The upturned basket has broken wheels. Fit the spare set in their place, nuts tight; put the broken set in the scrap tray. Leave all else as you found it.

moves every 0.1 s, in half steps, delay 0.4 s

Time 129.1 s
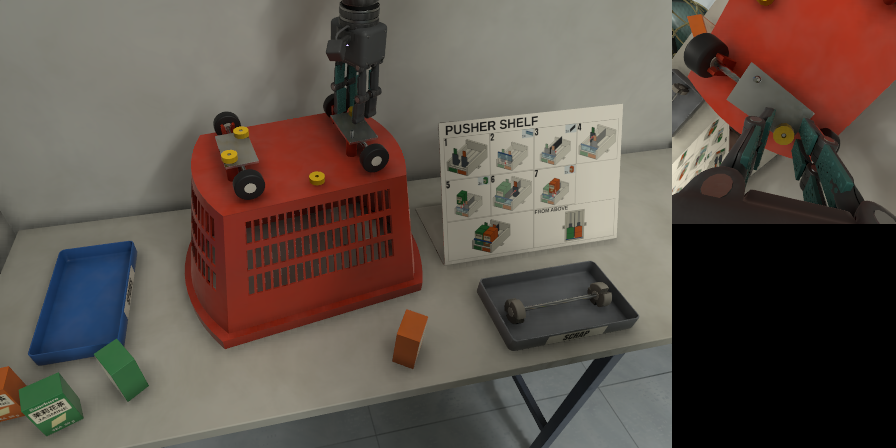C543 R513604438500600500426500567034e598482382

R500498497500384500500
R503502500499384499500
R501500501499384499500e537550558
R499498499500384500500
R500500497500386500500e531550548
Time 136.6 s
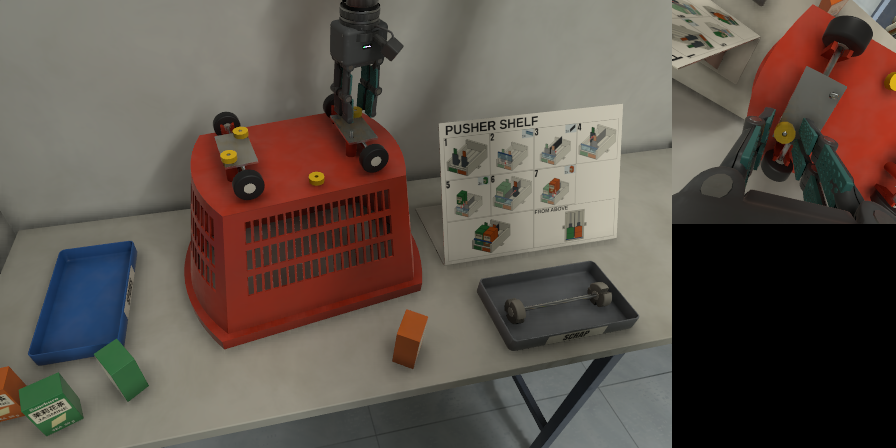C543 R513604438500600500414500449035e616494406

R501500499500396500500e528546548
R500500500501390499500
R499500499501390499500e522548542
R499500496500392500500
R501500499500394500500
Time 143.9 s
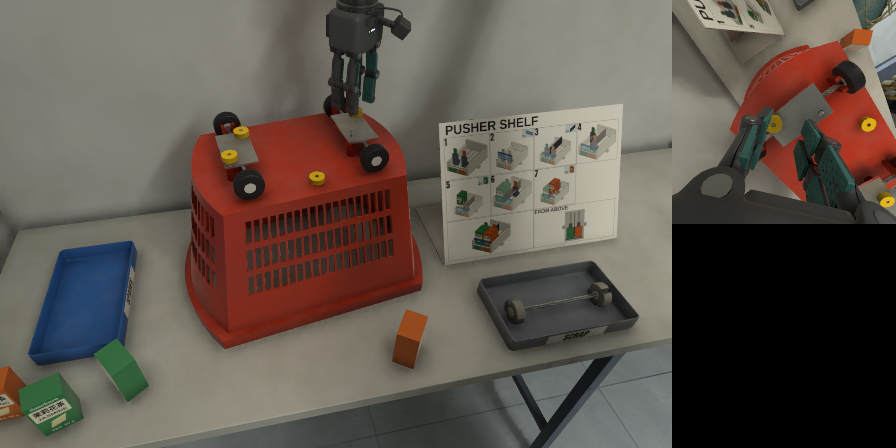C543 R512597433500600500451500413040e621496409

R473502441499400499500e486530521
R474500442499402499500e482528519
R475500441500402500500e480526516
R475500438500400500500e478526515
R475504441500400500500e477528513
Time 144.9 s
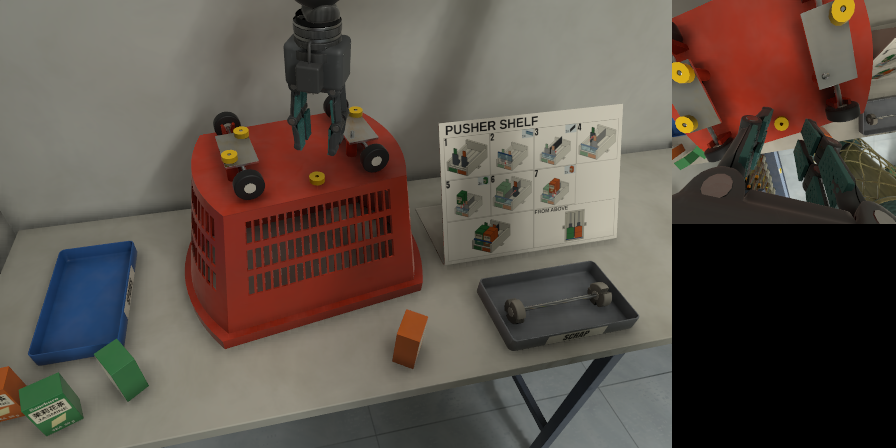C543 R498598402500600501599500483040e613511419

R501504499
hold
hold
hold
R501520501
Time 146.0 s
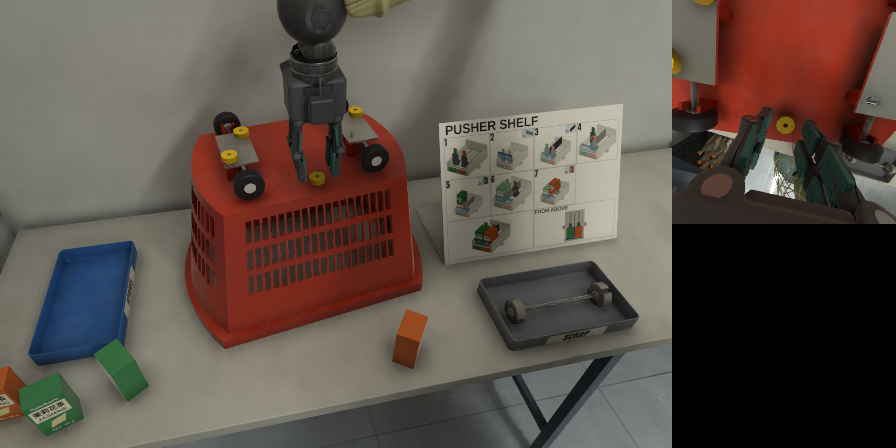C543 R497609399500600500597500525040e610519424

R500498500500500500476
hold
hold
R500500497
hold
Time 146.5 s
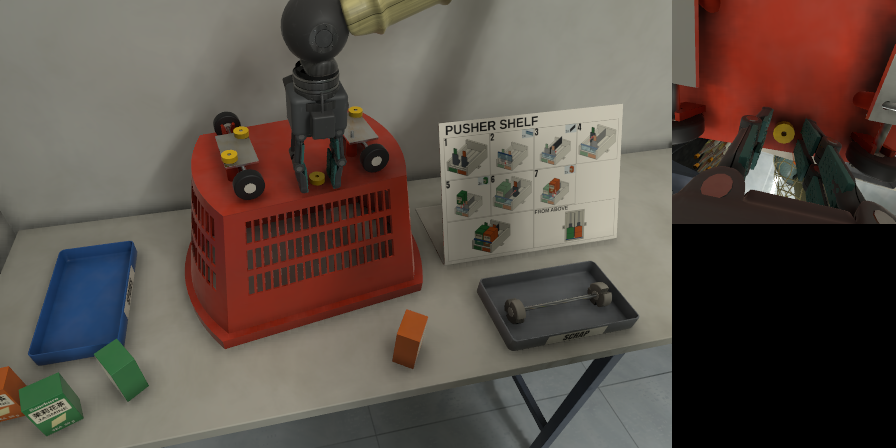C543 R498613400500600500597500525040e609521425

R500500500500500500492
R500500500
hold
hold
R500466497500488500500
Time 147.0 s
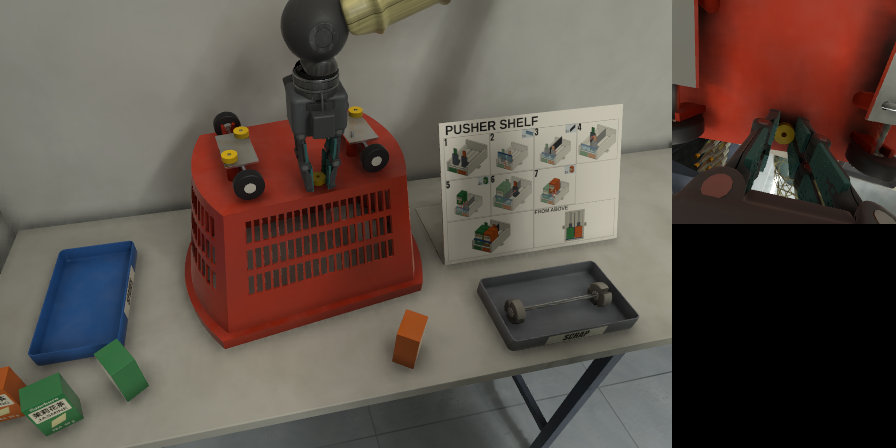C543 R498613400500600500597500525022e609521425

R504434502500472500500
R520418519500450500500e542498510
R541424541500432500500e563514524
R561458563500426500500e578532534
R571494573501430499500e581544537
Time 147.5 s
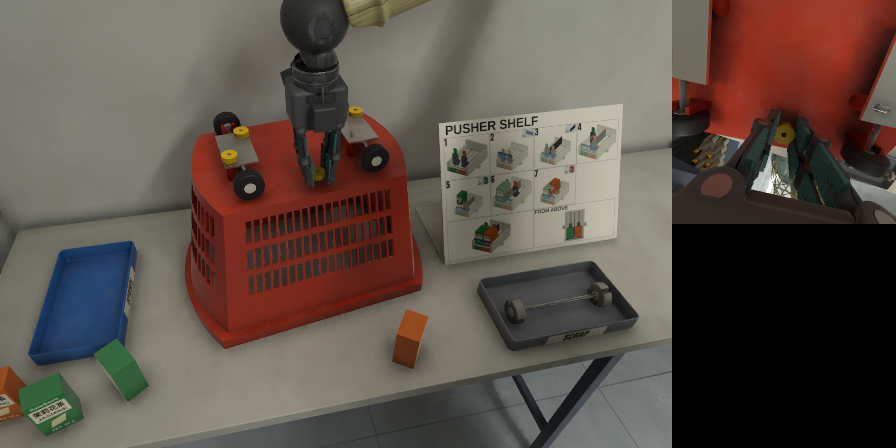C543 R498608400500600500595500532022e610520425

R557510559501446499500e563540529
R537508537501464499500
R518504516501482499500
hold
hold
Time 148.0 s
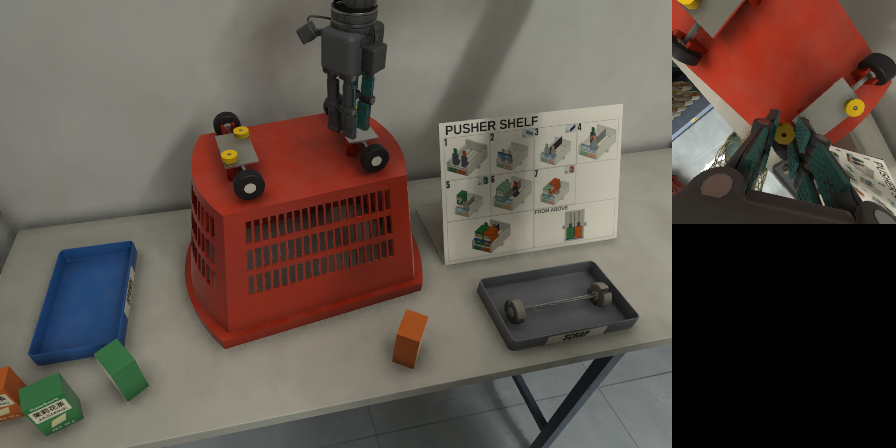C543 R512597414499600500559501581022e628526431

hold
hold
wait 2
R490506507
R482510513
R482514513
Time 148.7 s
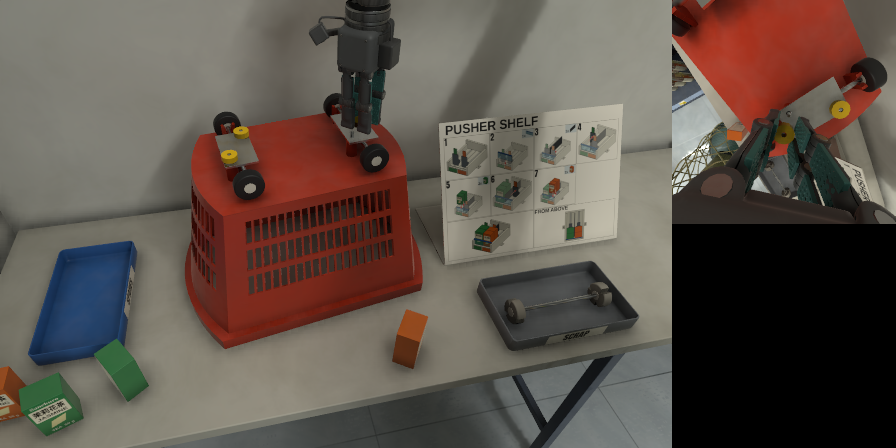C543 R515597418500600500549500587022e633529434

R490514507
R496514501
R499514499
R499514499
R500512500
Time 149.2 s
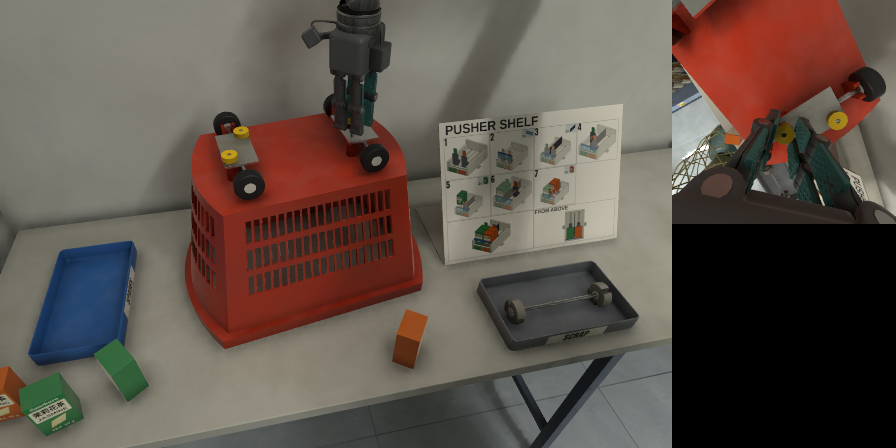C543 R512600420500600500549500587022e631529434

hold
hold
R500502500500506500500
R500502500500542500500e497494497
R500502500500582500500
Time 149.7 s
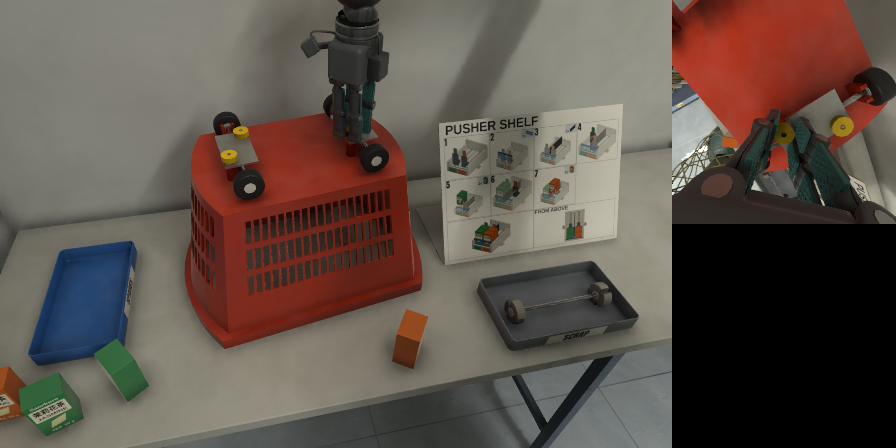C543 R512603420500600500549500587022e630530434

R500502500500600500500e498478489
R500502500500604500500
R500502500500604500500
R500502500500606500500e496472484
R500502500499606501500
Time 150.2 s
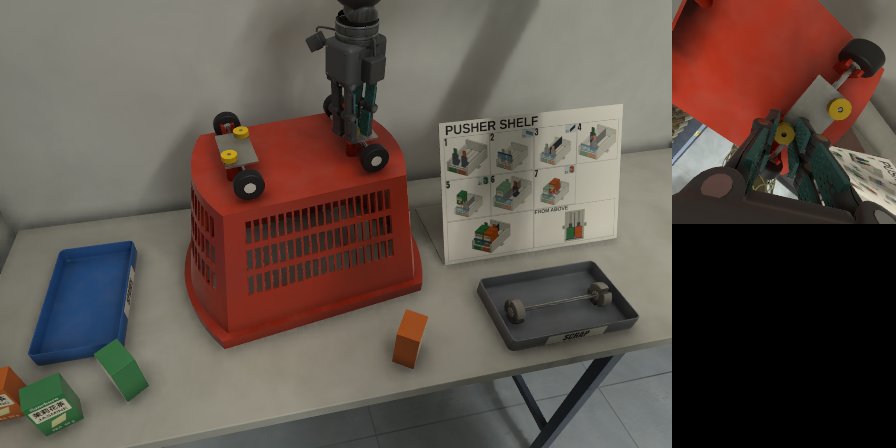C543 R512603420500600500580500560022e630528433

R500502500499606501500
R500502500500606500500e492466477
R500502500500606500500
R500502500500606500500e490462474
R500502500500606500500
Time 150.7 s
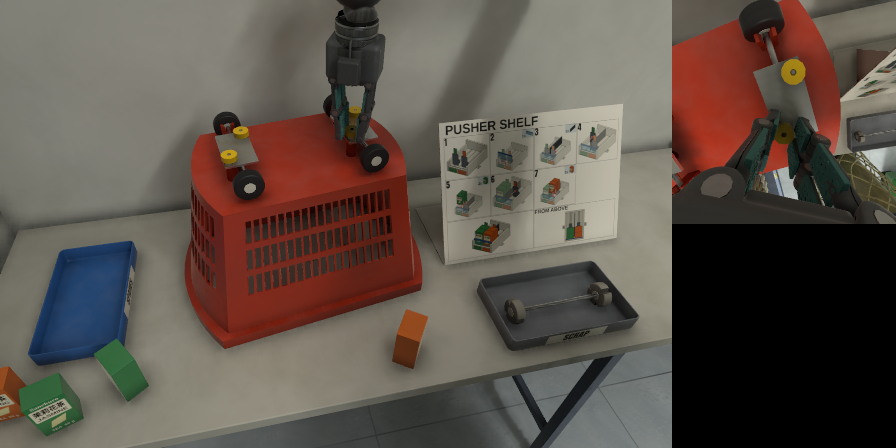C543 R512603420500600500594500465022e628520429

R500502500500606500500e486458467
R500502500500608500500
R500502500500610500500e480454458
R499502499500614500500
R499502499500616500500e472450449
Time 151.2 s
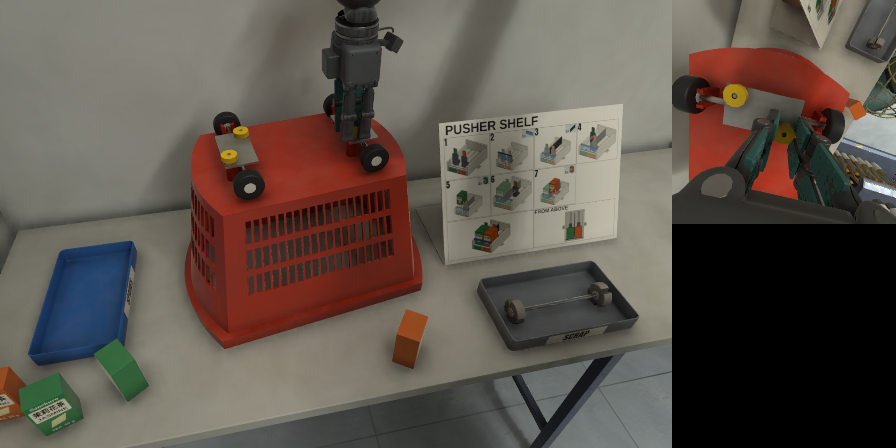C543 R512604420500600500520500402022e626510421

R499502499500616500500
R500502500499616501500e467448438
R499502499500616500500e464452435
R499502499500616500500
R499502499500598500500
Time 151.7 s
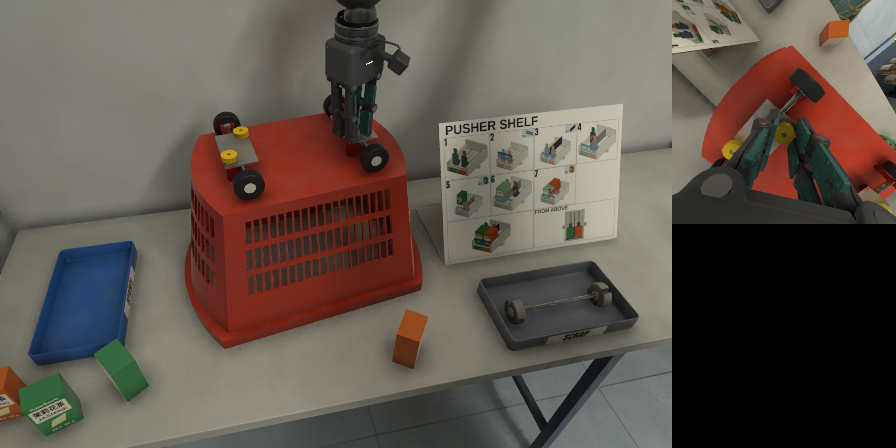C543 R512604420500600500423500436022e620497409

R499502499500568500500e471476456
R499502499500546500500
R500502500500540500500
R499502499500538500500
R499502499500538500500e484490477
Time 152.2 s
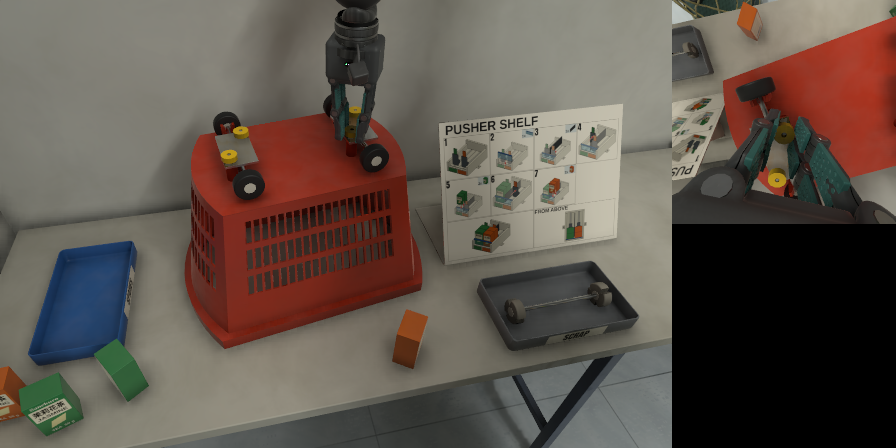C543 R512604420500600500405500532022e610484391

R499502499500528500512
R499502499500512500500
hold
hold
R500498500500472500500
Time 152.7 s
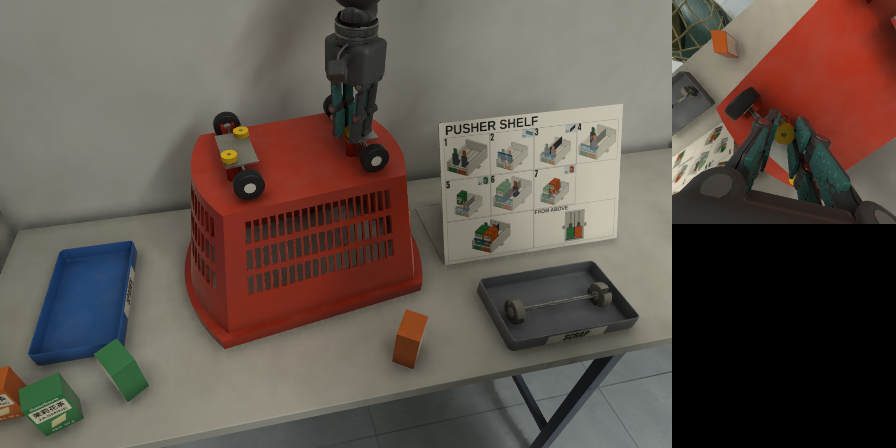C543 R512604420500600500424500565022e605480384

R500498500501426499500e535522552
R500500500500394500500
R501500501500384500500e551544578
R501500499500384500500
R500500497500384500500e540550569
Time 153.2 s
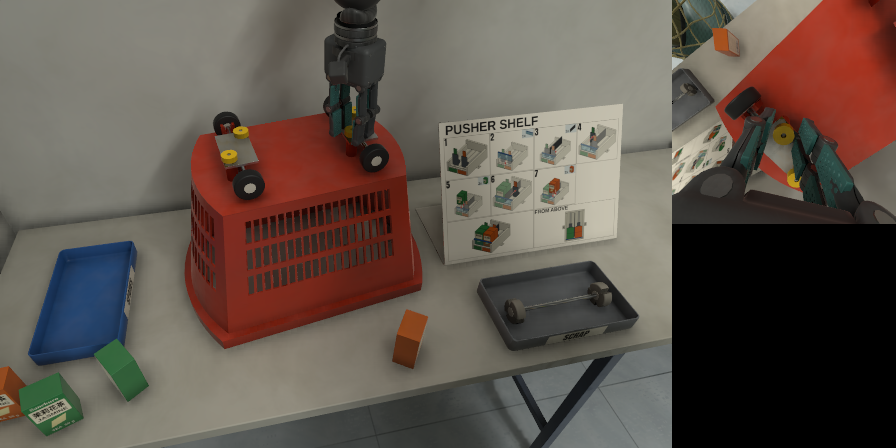C543 R512604420500600500416500554034e605481384

R499498499500384500500
R500500500500384500500e533554562
R500502500500384500500
R500500500501386499500e524552549
R500498497501390499500
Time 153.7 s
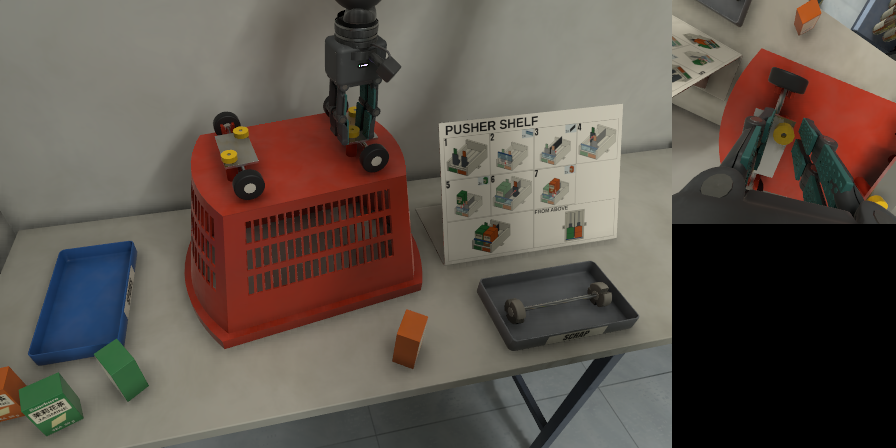C543 R512604420500600500414500449034e617492404

R500498497500394500500e517546539
R500500497500394500500
R499502499500394500500e511544533
R499500499500394500500
R500500500500394500500e509540527
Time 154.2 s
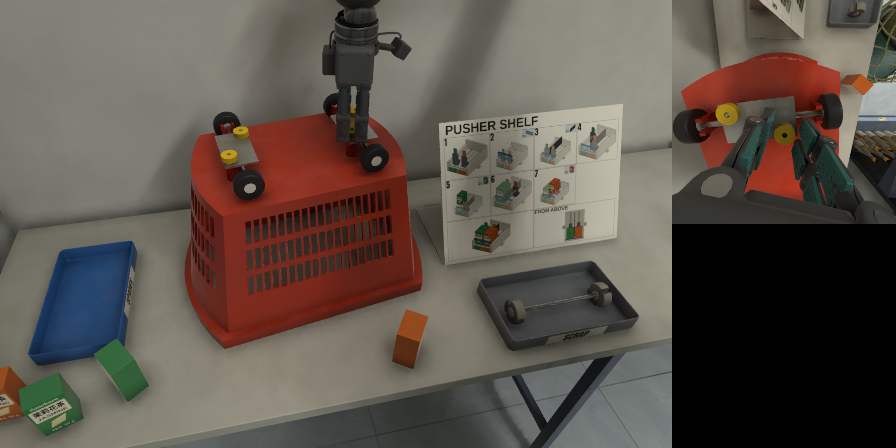C543 R512604420500600500505500400034e625506418

R501500499501394499500
R500500497501394499500e505536523
R499498499500394500500
R500500500500394500500
R501500499500396500500e504532516
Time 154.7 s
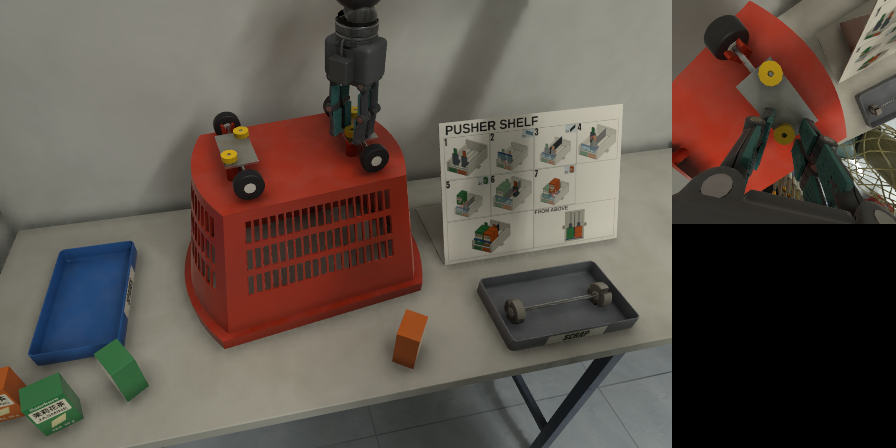C543 R512604420500600500588500452034e628518427

R499500496500398500500
R499500499500400500500
R500498500500406500500e501524513
R501498499500442500500
R500500497500480500500
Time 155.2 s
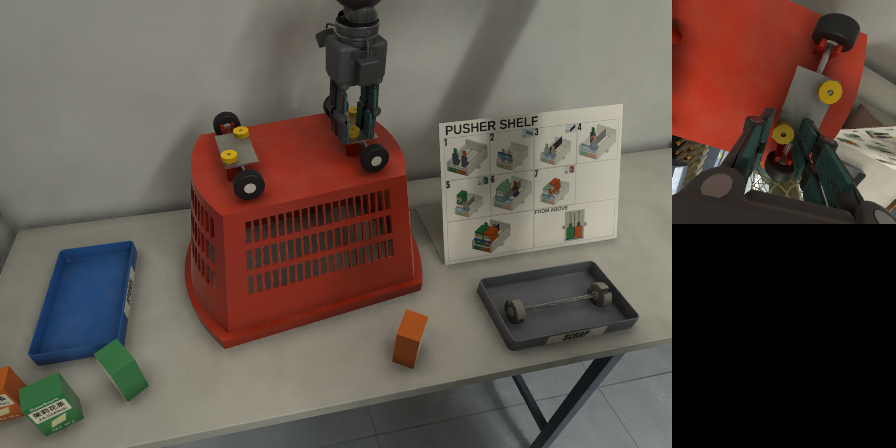C543 R512604420500600500587500549034e629527432

R499500499
hold
R499500499500502500483
hold
hold
